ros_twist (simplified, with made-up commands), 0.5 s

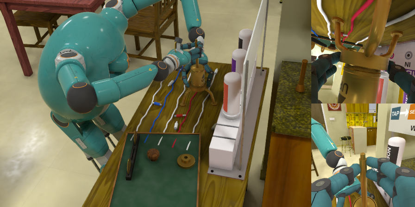R 494 10 265, 27 96 -9, 96 -26 3, 5, tips 0 -11 145, 12 11 146, -12 11 147. L 497 21 84, 27 -85 -45, 92 37 -14, 71, tips 0 43 147, 12 -40 149, -12 -51 147. Base. Camera 901 -1252 1046, -34 71 -62, 93 37 -9

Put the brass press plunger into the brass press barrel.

right_twist: {linear: {x: 0.001, y: 0.001, z: -0.103}, angular: {x: -0.02, y: 0.00, z: 0.00}}
right_gripper: {position: 0.000}
right_thumb: {thumb_x: 0.000, thumb_y: -0.001, thumb_z: 0.002}
right_index: {index_x: 0.000, index_y: -0.002, index_z: -0.003}
right_middle: {middle_x: 0.000, middle_y: 0.000, middle_z: 0.000}
left_twist: {linear: {x: 0.000, y: 0.000, z: 0.000}, angular: {x: 0.00, y: 0.00, z: 0.00}}
left_gripper: {position: 0.056}
left_thumb: {thumb_x: 0.000, thumb_y: 0.000, thumb_z: 0.000}
left_index: {index_x: 0.000, index_y: 0.000, index_z: 0.000}
left_middle: {middle_x: 0.000, middle_y: 0.000, middle_z: 0.000}
cmd_vel: {linear: {x: 0.000, y: 0.000}, angular: {z: 0.000}}
